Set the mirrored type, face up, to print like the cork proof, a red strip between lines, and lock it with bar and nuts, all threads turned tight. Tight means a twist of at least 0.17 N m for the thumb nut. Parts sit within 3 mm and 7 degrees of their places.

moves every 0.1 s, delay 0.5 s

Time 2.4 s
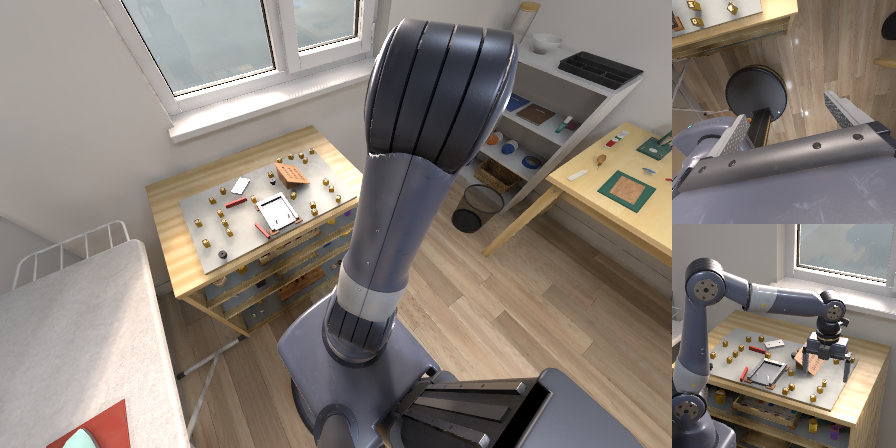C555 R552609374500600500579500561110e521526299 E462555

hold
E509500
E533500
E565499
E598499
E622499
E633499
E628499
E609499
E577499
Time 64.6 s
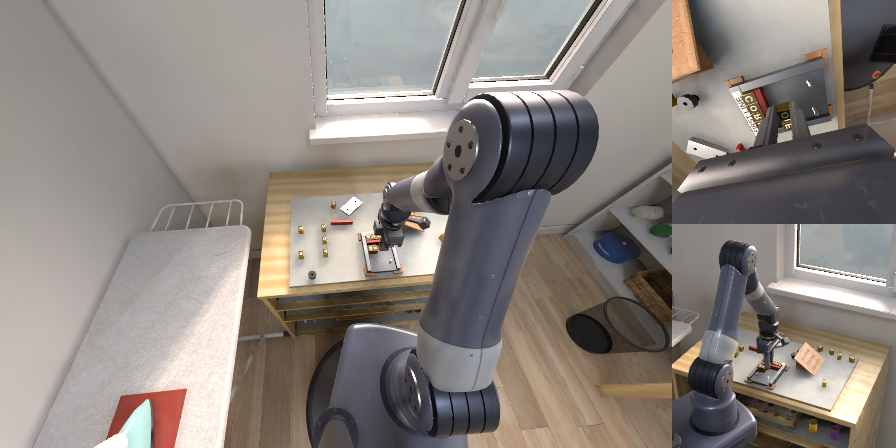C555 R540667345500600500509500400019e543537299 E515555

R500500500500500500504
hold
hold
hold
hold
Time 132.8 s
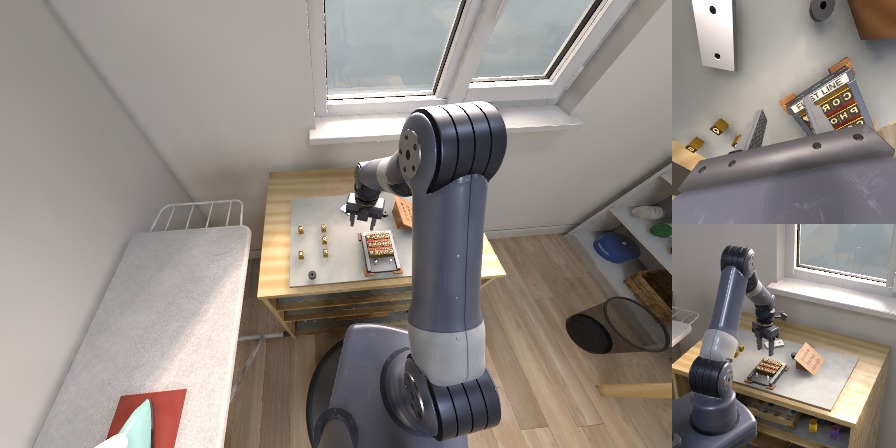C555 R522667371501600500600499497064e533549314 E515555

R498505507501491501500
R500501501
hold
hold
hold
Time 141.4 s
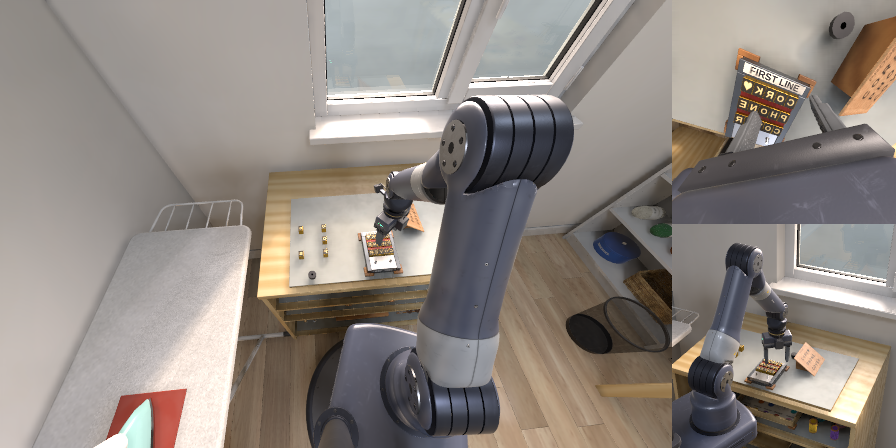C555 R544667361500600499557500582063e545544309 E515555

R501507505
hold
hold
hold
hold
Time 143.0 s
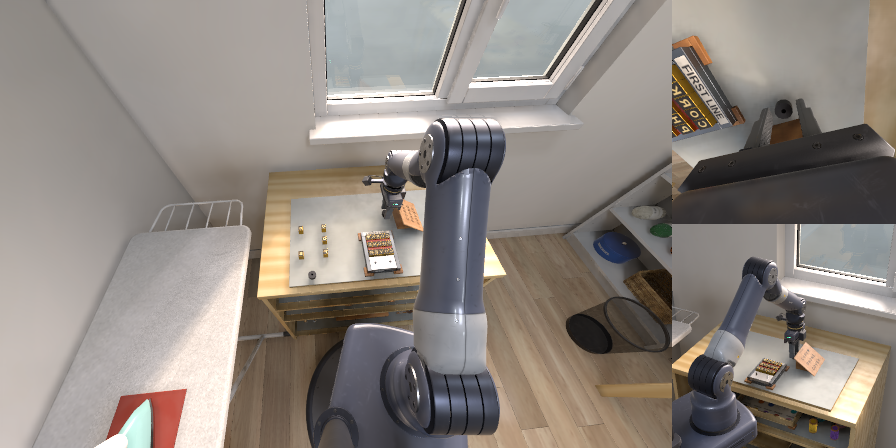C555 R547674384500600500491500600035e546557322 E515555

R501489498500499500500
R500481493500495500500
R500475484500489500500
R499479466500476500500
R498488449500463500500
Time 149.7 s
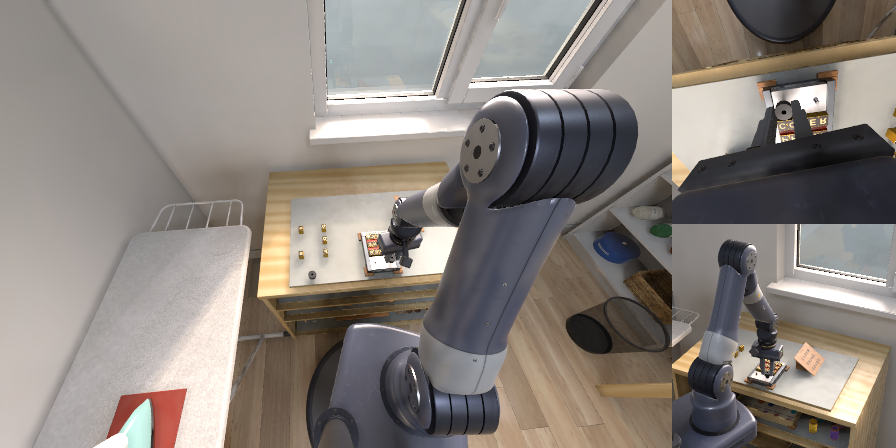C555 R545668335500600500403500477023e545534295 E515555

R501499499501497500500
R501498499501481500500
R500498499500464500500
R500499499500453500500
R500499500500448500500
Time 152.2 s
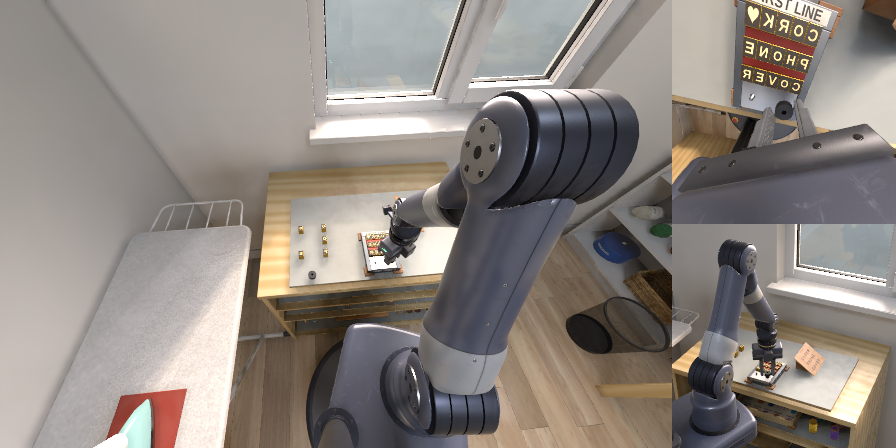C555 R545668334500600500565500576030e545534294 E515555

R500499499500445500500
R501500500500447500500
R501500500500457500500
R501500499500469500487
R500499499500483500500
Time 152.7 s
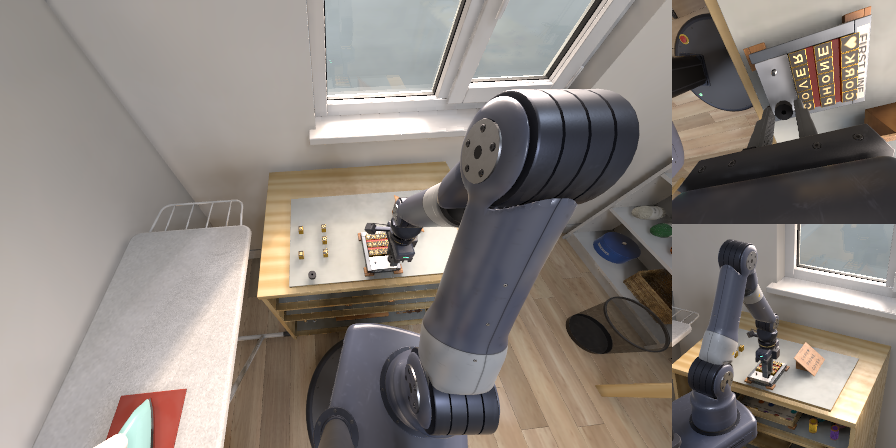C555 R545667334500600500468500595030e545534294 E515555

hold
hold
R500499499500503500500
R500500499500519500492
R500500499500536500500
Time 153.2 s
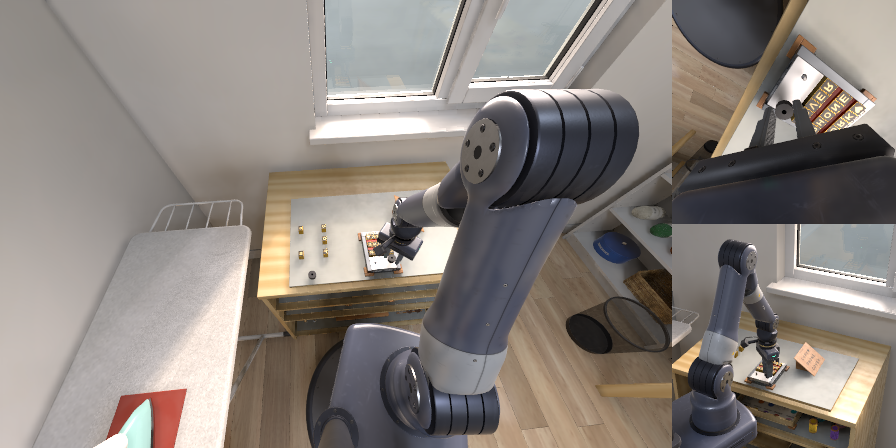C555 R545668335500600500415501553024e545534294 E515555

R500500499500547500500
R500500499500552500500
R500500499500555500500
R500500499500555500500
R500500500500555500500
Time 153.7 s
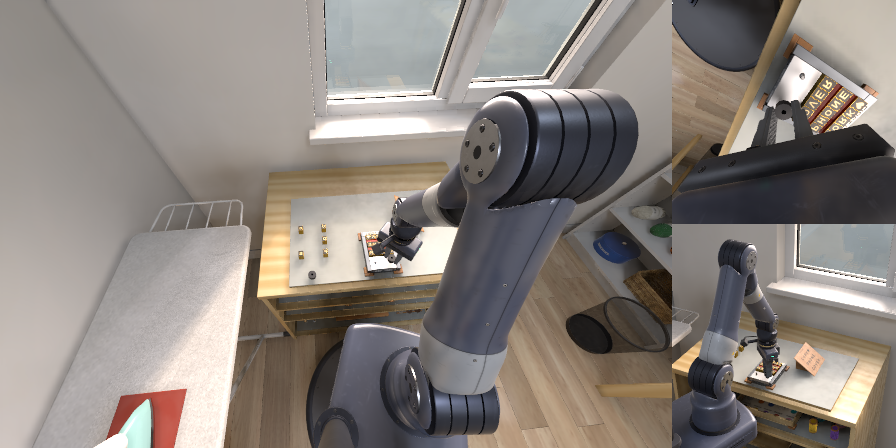C555 R545668335500600500432501574023e545534294 E515555

R500500500500555500500
R500500500500555500500
R500500500500555500500
R500500500500555500500
R500500500500555500500
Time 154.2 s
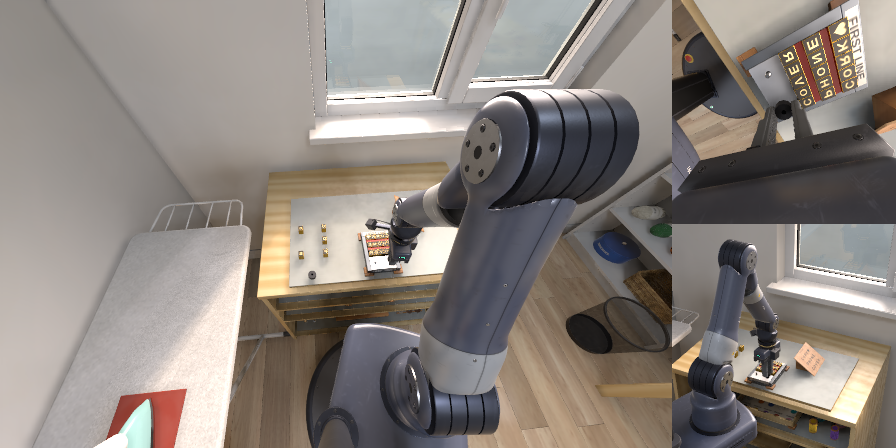C555 R545668335500600500526500597023e545534294 E515555

R500500500500556500500
R500500500500556500500
R501500500500555499500
R501500500500555499500
R501500500500555500500
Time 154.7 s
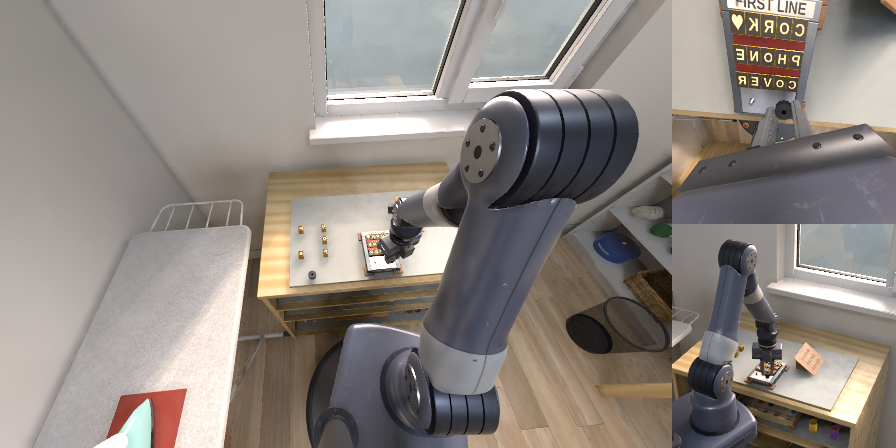C555 R545668335500600499596500527023e545534294 E515555

R501500500500555500500
R501500500500554499500
R501500500500555499500
R501500500500556500500
R501500500500555500500
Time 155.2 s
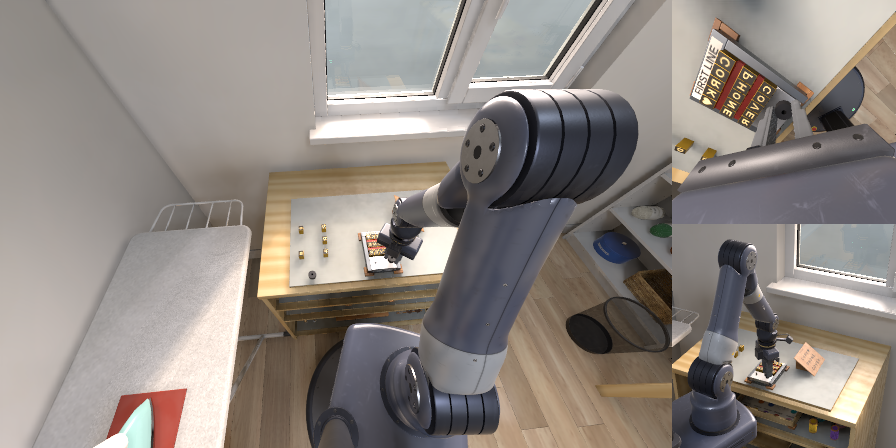C555 R545668335500600500572500431023e546534294 E515555

R501500500500555500500
R501500499500555500500
R501500499500555499500
R501500499500553499500
R501500499500544500500
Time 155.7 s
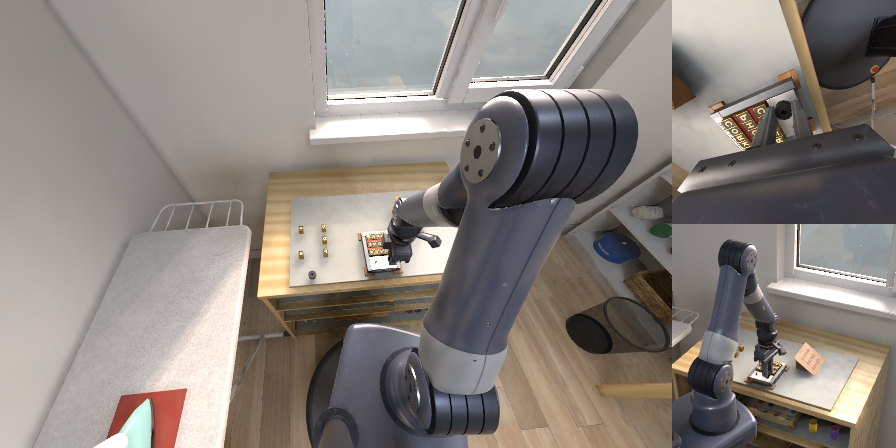C555 R545668335500600500478500402023e545534295 E515555

R501500499500531500500
R501500499500517500500
hold
hold
R501500499500499500510
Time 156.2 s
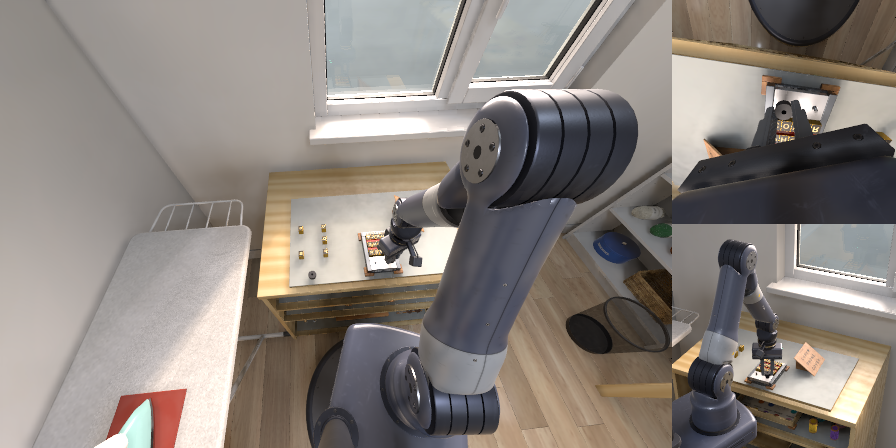C555 R545668335500600500407500463023e545534294 E515555

R501500499500500500507
R500500500500500500500
hold
R500499500500497500500
R501499499500482500500
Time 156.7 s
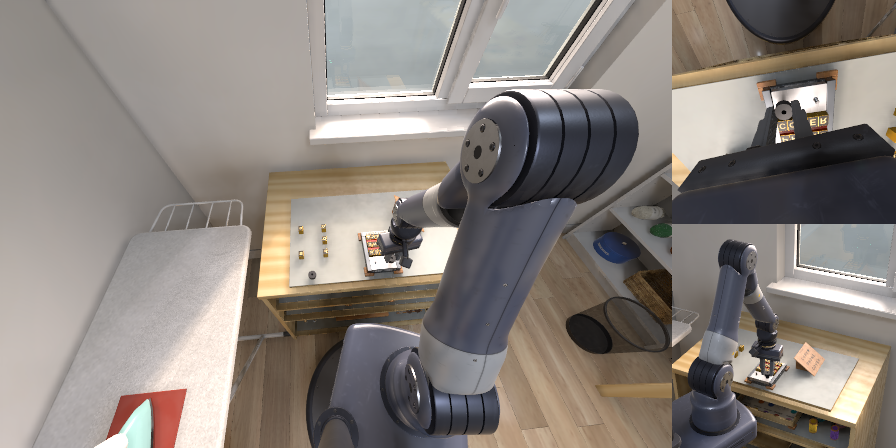C555 R545668334500600500403500477029e545534294 E515555

R501499499500464500500
R500499499500453500500
R500499500500448500500
R500500500500445500500
R501500499500445501500
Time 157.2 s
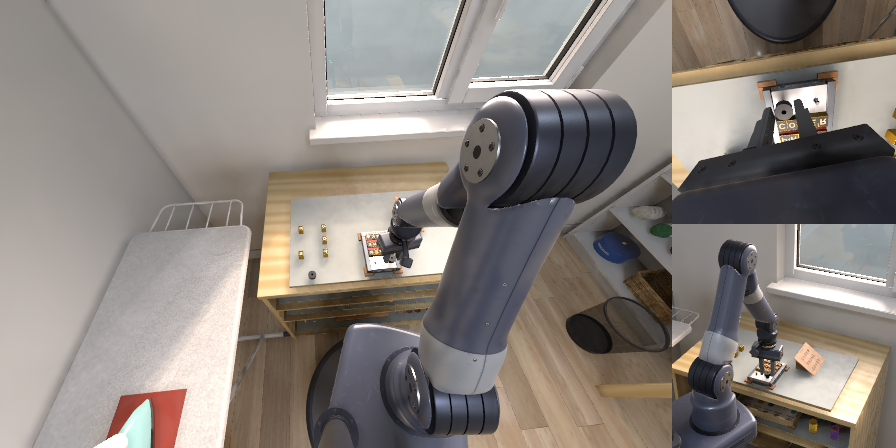C555 R545668335500600500406500466030e545534294 E515555

R501500499500445501500
R501499499500445500500
R500500499500445500500
R500500499500445500500
R500500500500446500500
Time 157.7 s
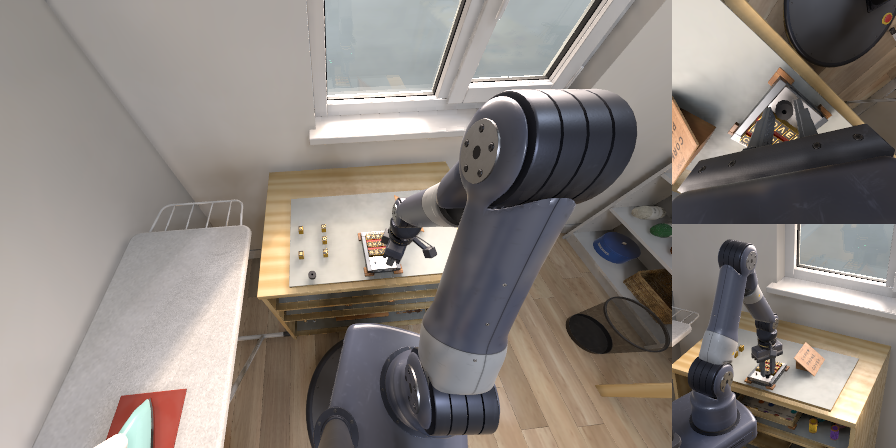C555 R545668335500600500474500403030e545534294 E515555

R500499500500445501500
R501499499500444501500
R501499499500445500500
R500500500500445500500
R500500500500445500500
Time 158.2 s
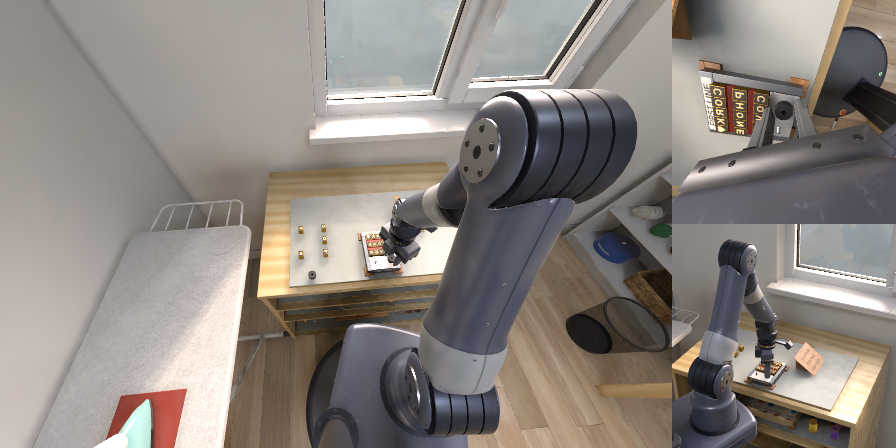C555 R545668335501600500569499428030e545534294 E515555

R501500499500445500500
R501499499500445500500
R500499499500445500500
R500500500500445501500
R501500500500445501500
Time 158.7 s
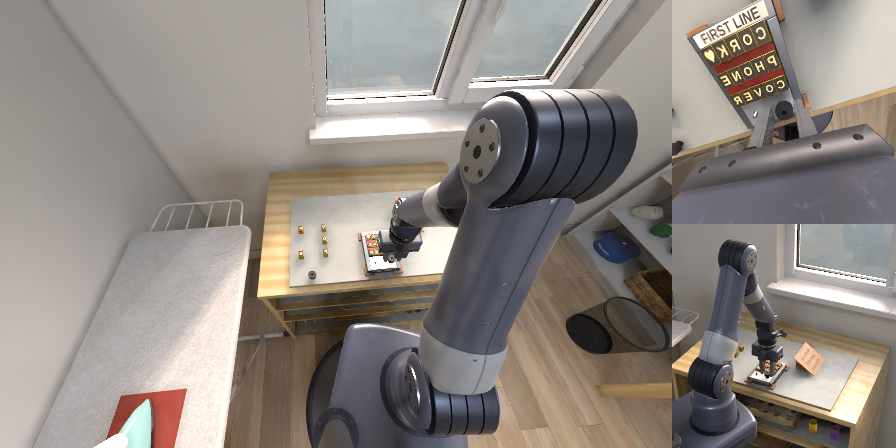C555 R545668335500600500597500523030e545534294 E515555

R501500499500445500500
R500499499501445500500
R500499499501444500500
R501500499500445500500
R501500500500447500500
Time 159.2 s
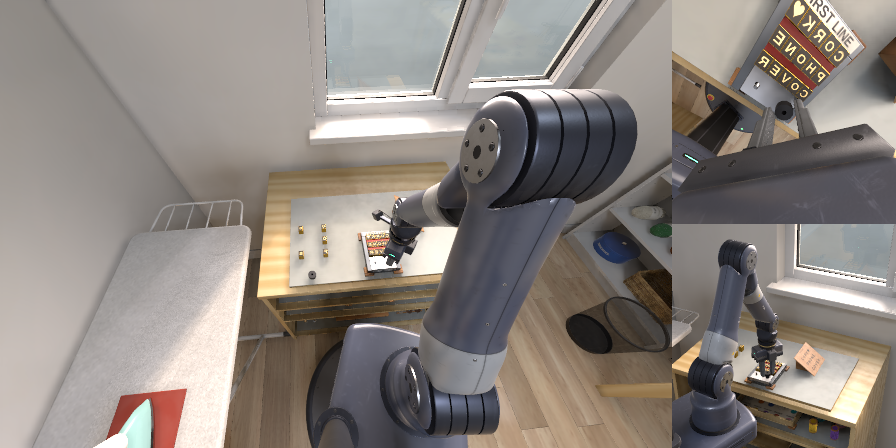C555 R545668335500600499530501595030e545534295 E515555

R500500500500457500500
R500499499500469500487
R500499499500483500500
hold
hold
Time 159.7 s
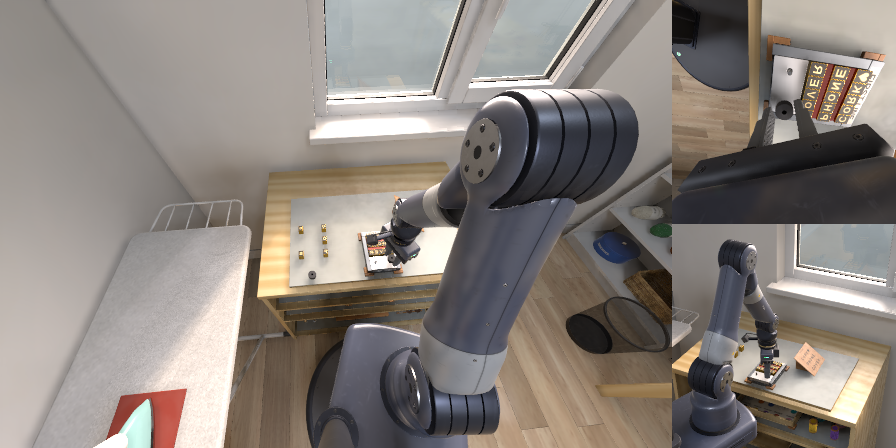C555 R545668335500600500434500575030e545534294 E515555

R501500500500503500500
R501500500500518500492
R501500500500536500500
R501500500500548500500
R501500500500553500500
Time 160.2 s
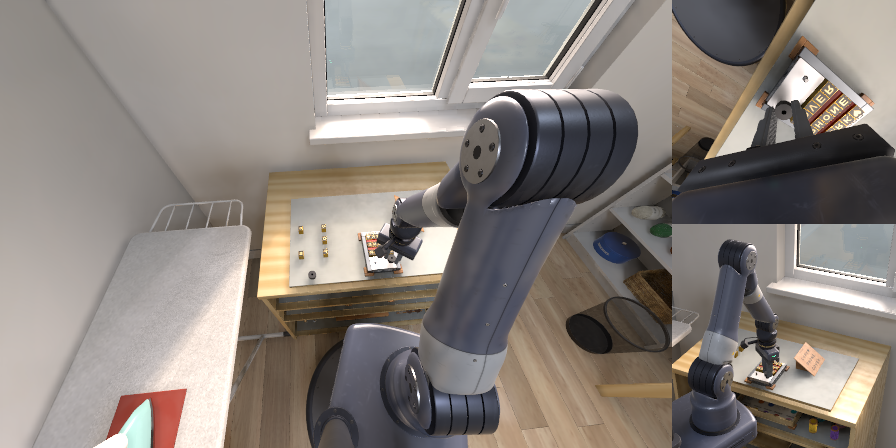C555 R545668335500600500415500552023e545534294 E515555

R501500500500554500500
R501500500500555500500
R501500500500555500500
R501500500500555500500
R501500499500556500500
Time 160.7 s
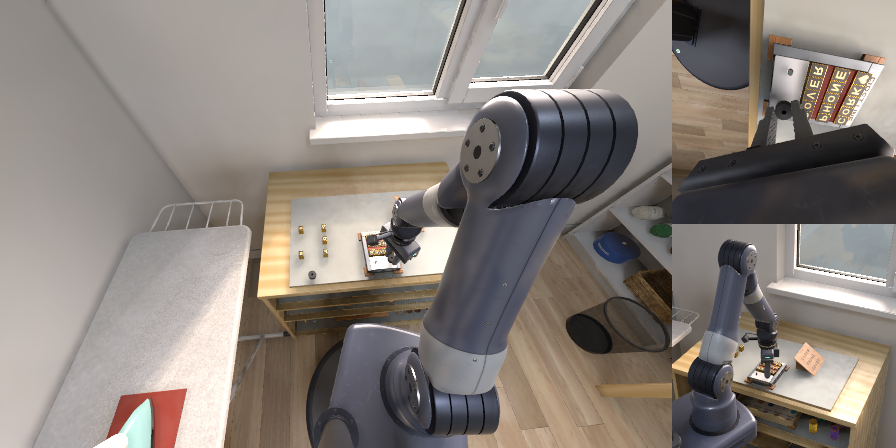C555 R545668335500600500465500594023e545534295 E515555

R501500499500555500500
R501500499500555500500
R501500499500555500500
R501500499500555500500
R501500499499554500500
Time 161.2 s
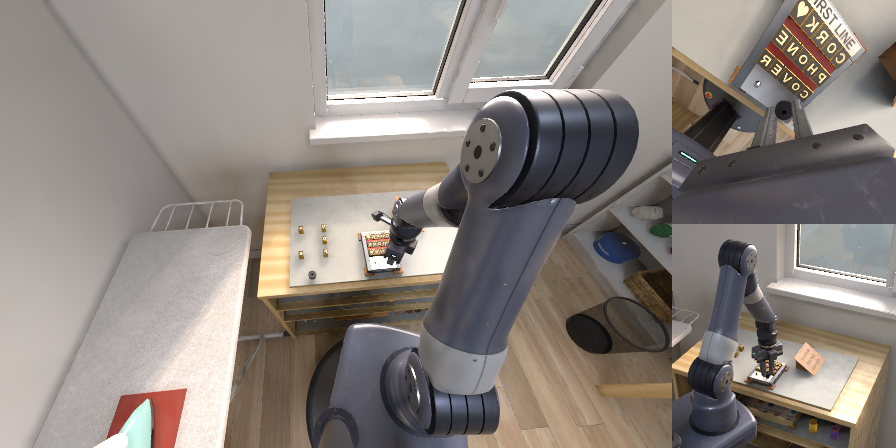C555 R545668335500600500563500578023e546534294 E515555

R501500499499555500500
R500500499500556500500
R500500499500555499500
R500500499500555500500
R501500499500555500500
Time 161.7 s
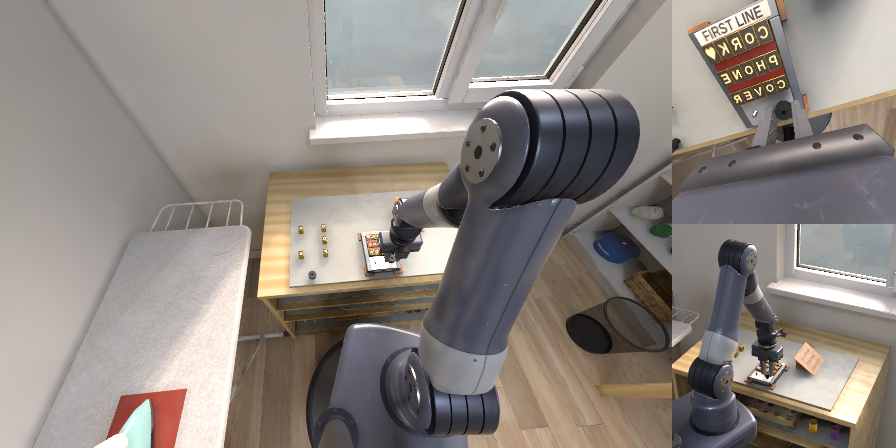C555 R545668335500600500599500487023e546534294 E515555

R501500500500555500500
R500500500500556500500
R500500500500556500500
R500500500500555500500
R500500500500555500500
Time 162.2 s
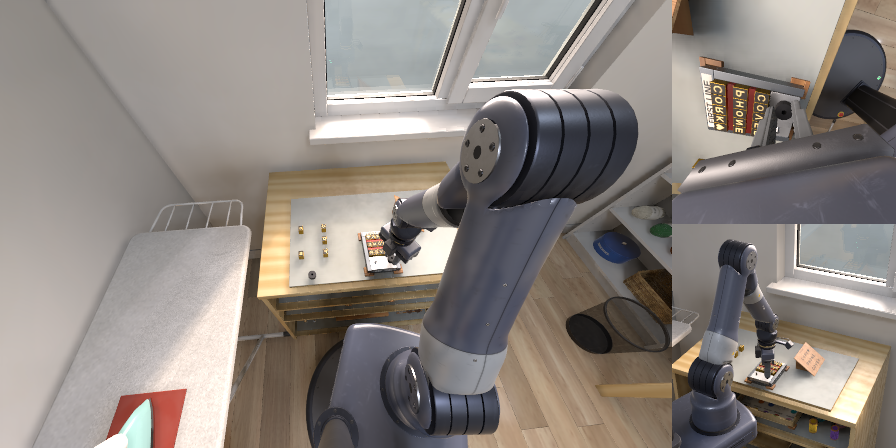C555 R545668334500600500539500408023e545534294 E515555

R500500500500555500500
R500500500500552500500
R501500500500543500500
R501500500500532500500
R501500500500517500500
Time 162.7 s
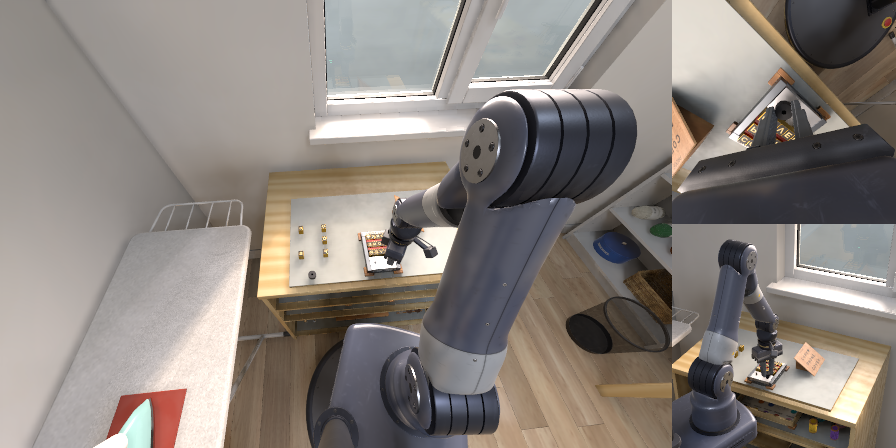C555 R545668335500600500440500420023e545534295 E515555

hold
hold
R500500500501500500510
R500500500501500500507
hold
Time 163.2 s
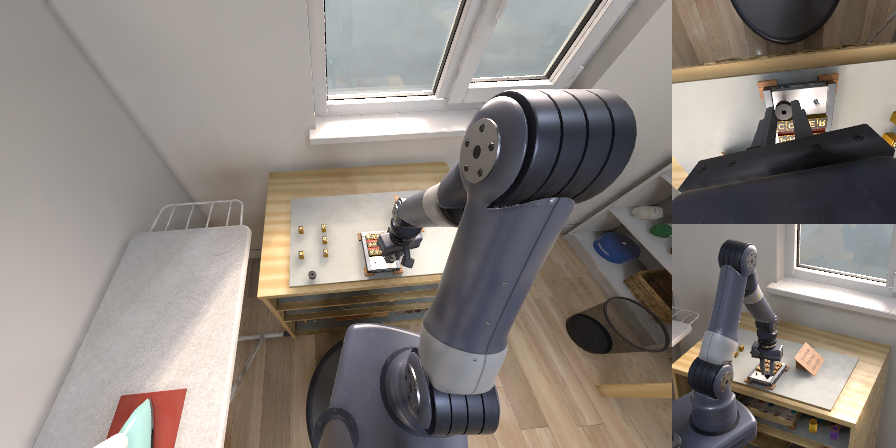C555 R545668335500600499403500476023e545534295 E515555

R501500499
R501500499500497500500
R501500499500481500500
R500499499500464500500
R500499499500453500500
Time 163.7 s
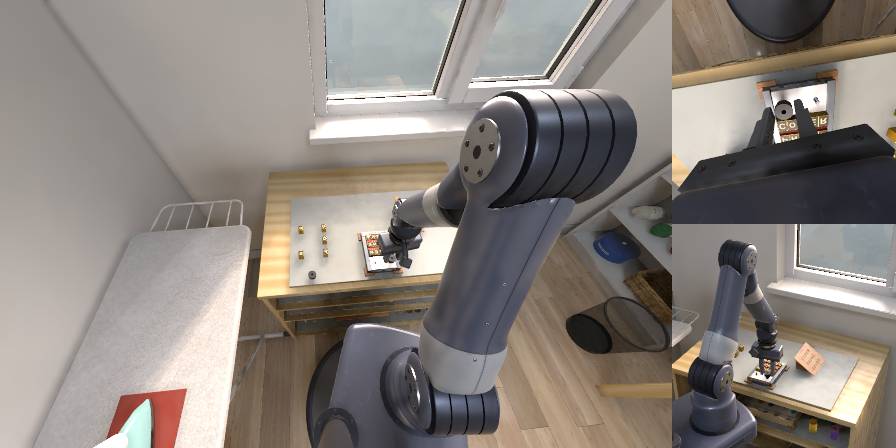C555 R545668335500600500403500477030e545534295 E515555

R500499500500448500500
R501500500500446500500
R501500499500445500500
R500500499500445500500
R500499499500445500500
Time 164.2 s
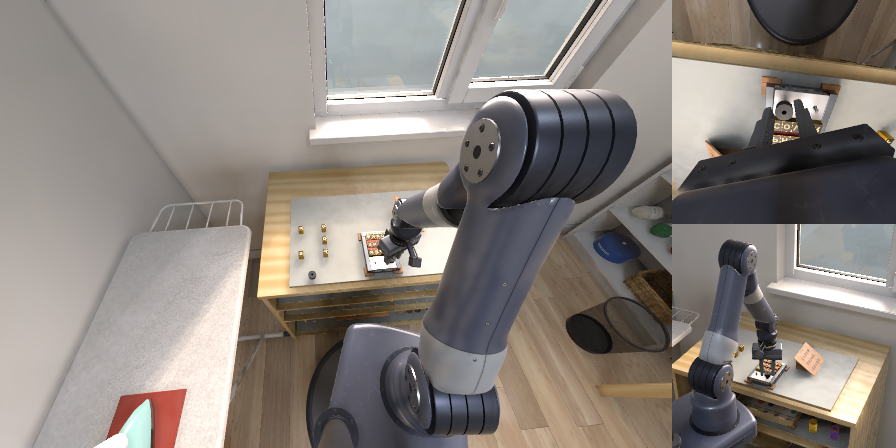C555 R545668334500600500423500436030e545534295 E515555

R500499500500445500500
R501499499500445501500
R501500499500445501500
R501500499500445500500
R500500500500445500500
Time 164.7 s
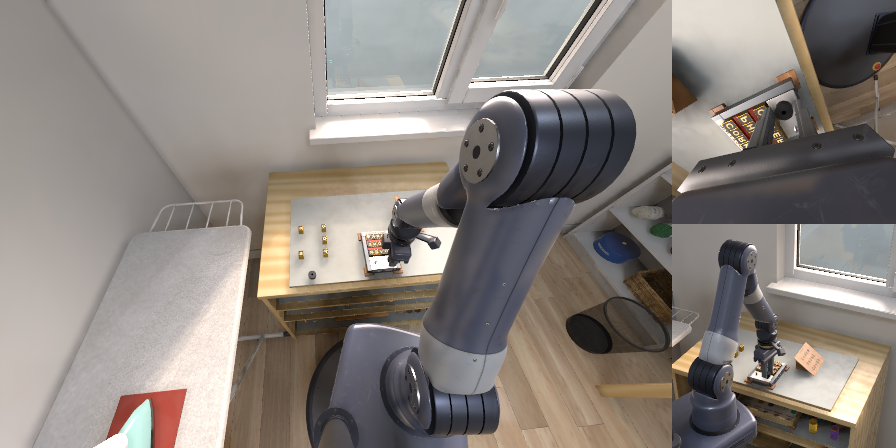C555 R545668335500600500515500401030e545534295 E515555

R500499500500445500500
R500499499500445500500
R501500499500445500500
R501500499500445500500
R500500500500445500500
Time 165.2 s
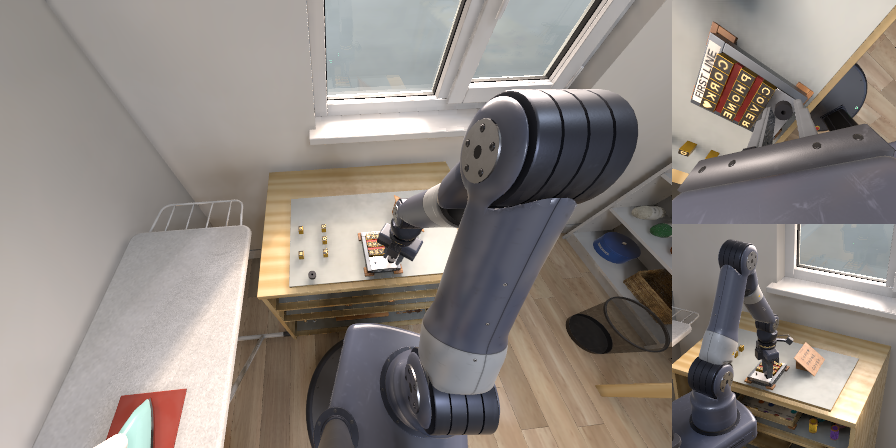C555 R545668335500600500593500462030e545534295 E515555

R500499500500445500500
R501499499500445500500
R501500499500444500500
R500500499500445500500
R500500500500446501500
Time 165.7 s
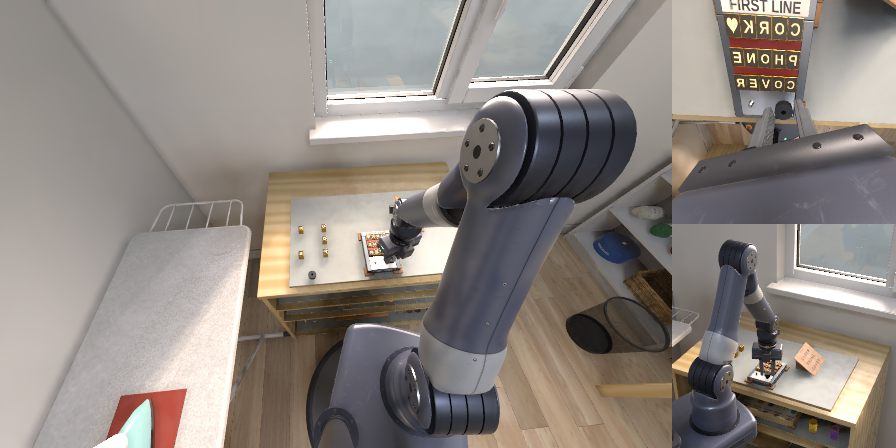C555 R545668335500600500580500560030e545534295 E515555

R500499500500445501500
R501499499500445500500
R501500499501447500500
R500500499501456500500
R500500499500468500487
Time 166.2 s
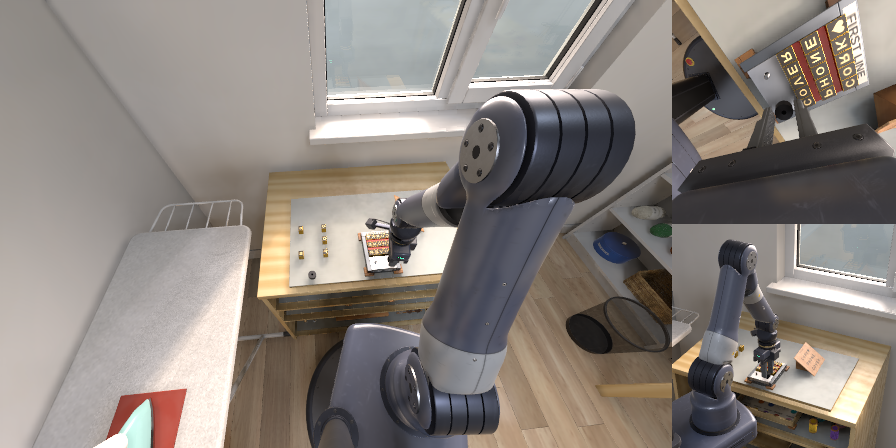C555 R545668335500600500489500599030e545534295 E515555

R500499500500483500500
R501499500
hold
R501499500500503500500
R501500500500518500492
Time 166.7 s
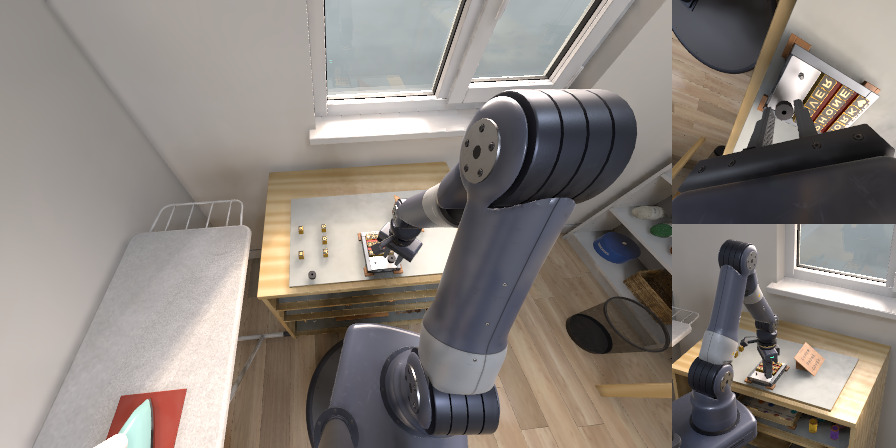C555 R545668334500600500417500557028e545534295 E515555

R501500500500536500500
R501500500500548500500
R501500500500553500500
R501500500500555500500
R501500500500556500500
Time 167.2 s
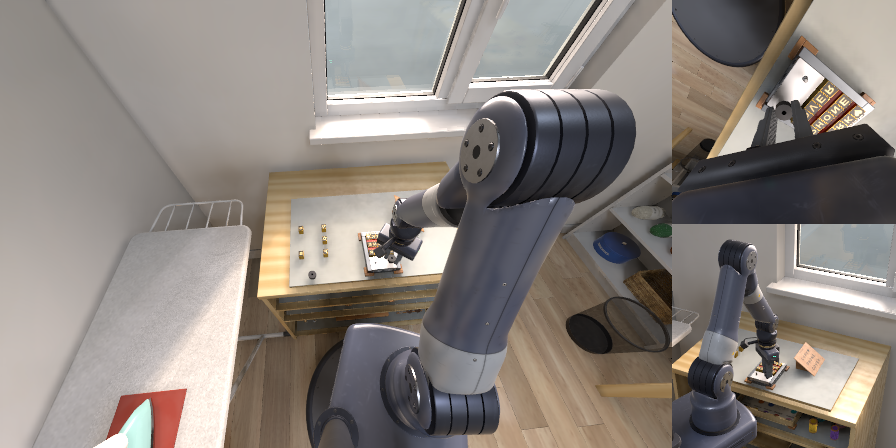C555 R545668334500600500421500562023e545534295 E515555

R501500500500556500500
R501500499500555500500
R501500499500555500500
R501500499500556500500
R501500499500555500500
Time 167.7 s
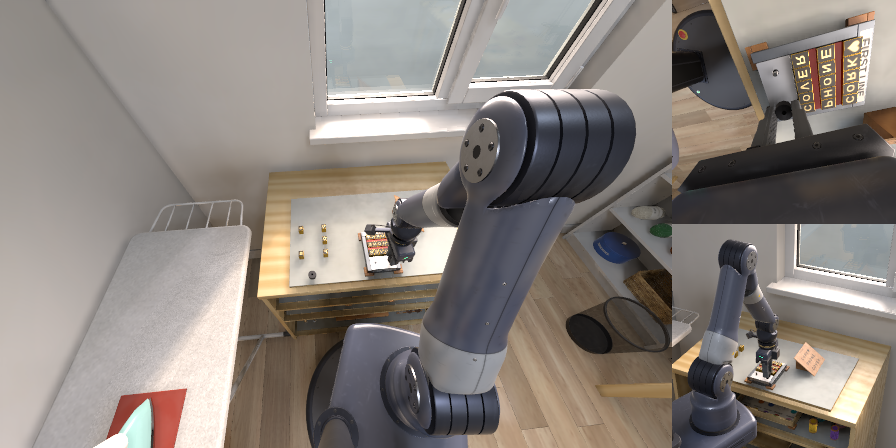C555 R545668335500600500506500600023e545534295 E515555

R501500499499555500500
R501500499499555500500
R501500499500555500500
R501500499500555500500
R500500499500554500500
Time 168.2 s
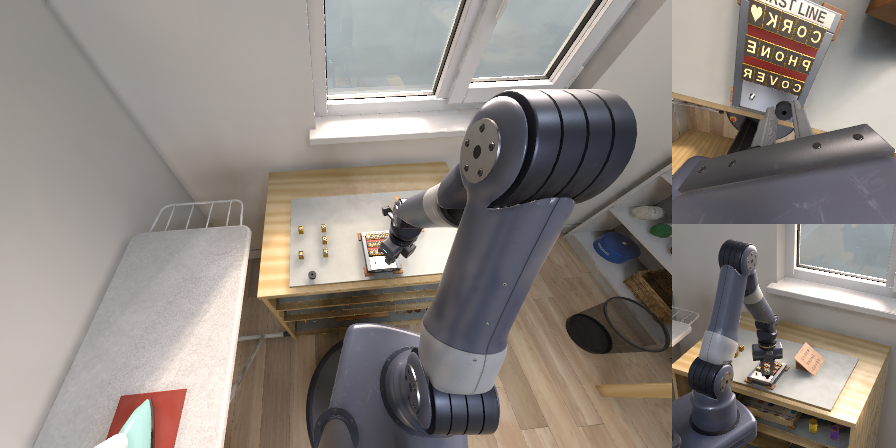C555 R545668335500600500589500546023e545534295 E515555

R500500499500555500500
R500500499500555500500
R500500499499555500500
R500500499499555500500
R500500499500555500500
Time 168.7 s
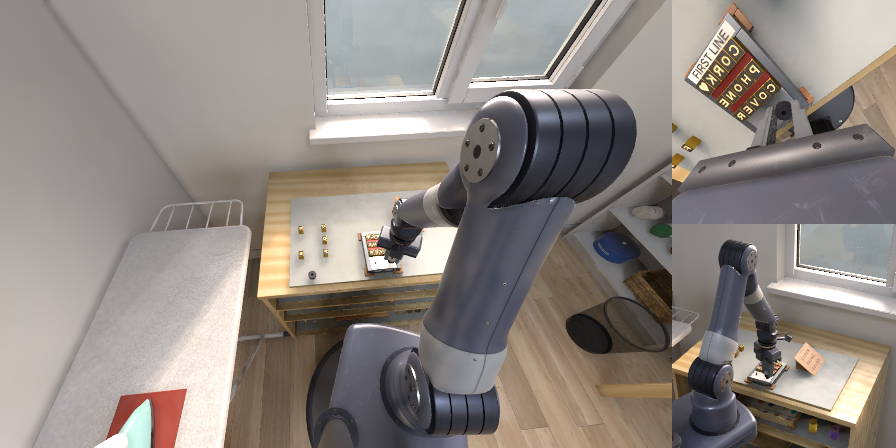C555 R545668335500600500585500447023e545534295 E515555

R500500499500555500500
R500500500500555500500
R500500500500555500500
R500500500500555500500
R500500500500554500500
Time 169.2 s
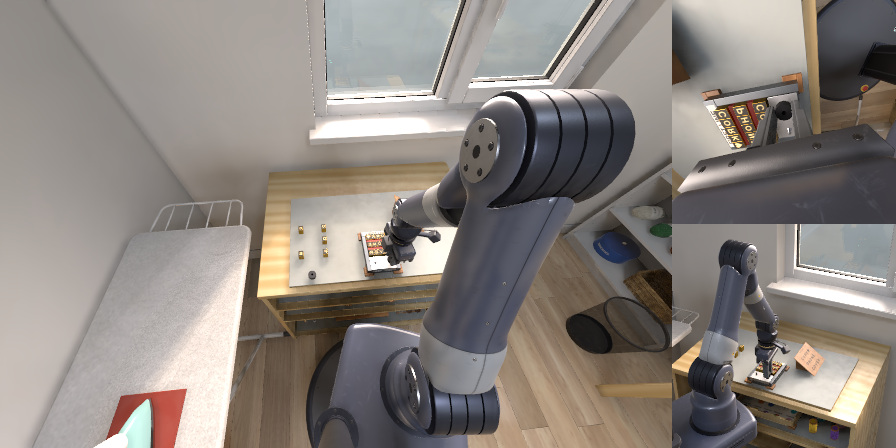C555 R545668335500600500498500400023e545534295 E515555

R500500500500544500500
R500500500500531500500
R500500500500517500500
hold
hold
